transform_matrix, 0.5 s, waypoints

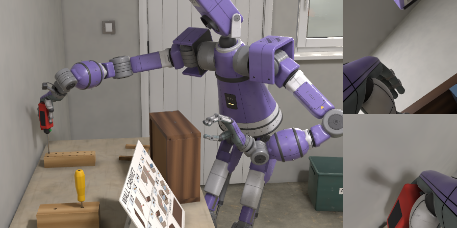R 554 -585 204, 23 -11 -97, -26 -96 5, 32, tips -5 22 121, 21 65 124, 5 73 126, -15 68 122. L 357 103 252, 82 -58 0, 3 3 -100, 34, tips 15 -22 124, 21 -71 126, 4 -71 126, -12 -72 122. Base. Camera 1644 1007 791, -74 -61 -29, -64 77 -1
right matrix: 0.938 -0.260 0.231 0.554 -0.240 -0.965 -0.110 -0.585 0.252 0.048 -0.967 0.204; gripper: 0.032; thumb: -0.005 0.022 0.121; index: 0.021 0.065 0.124; middle: 0.005 0.073 0.126; ring: -0.015 0.068 0.122
left matrix: -0.576 0.027 0.817 0.357 -0.816 0.032 -0.577 0.103 -0.041 -0.999 0.004 0.252; gripper: 0.034; thumb: 0.015 -0.022 0.124; index: 0.021 -0.071 0.126; middle: 0.004 -0.071 0.126; ring: -0.012 -0.072 0.122
base: 0.000 0.000 0.000

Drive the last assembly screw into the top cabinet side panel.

right matrix: 0.938 -0.259 0.229 0.555 -0.239 -0.965 -0.108 -0.586 0.249 0.047 -0.967 0.263; gripper: 0.018; thumb: 0.009 0.070 0.101; index: 0.020 0.039 0.112; middle: 0.005 0.054 0.119; ring: -0.011 0.059 0.120
left matrix: -0.576 0.026 0.817 0.357 -0.816 0.032 -0.577 0.103 -0.041 -0.999 0.003 0.252; index: 0.021 -0.072 0.126; ring: -0.013 -0.072 0.122
